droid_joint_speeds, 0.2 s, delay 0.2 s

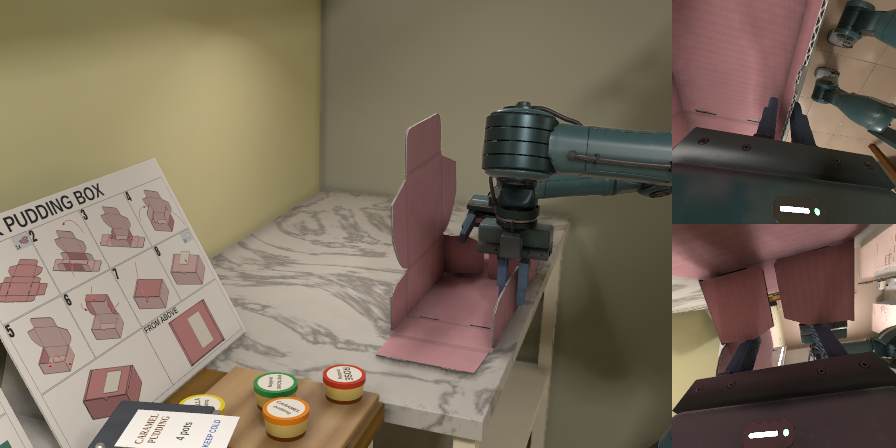R joints 35 49 -48 92 133 -57 95, 458 -113 83, 4 97 -24, -100 4 -2, 69. L joints 96 21 -110 108 90 -72 -5, 381 43 41, -1 0 -100, -100 2 1, 18. Torso joints 366. Base. Camera 189 1359 549, 34 -90 -29, -93 -36 1

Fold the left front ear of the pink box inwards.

[0.00, 0.00, 0.00, -0.01, 0.00, 0.00, -0.01, 0.36, 0.11, 0.63, -0.16, 0.24, -0.04, 0.05, -0.40, 0.55, 0.001, 0.000, 0.000, 0.00]
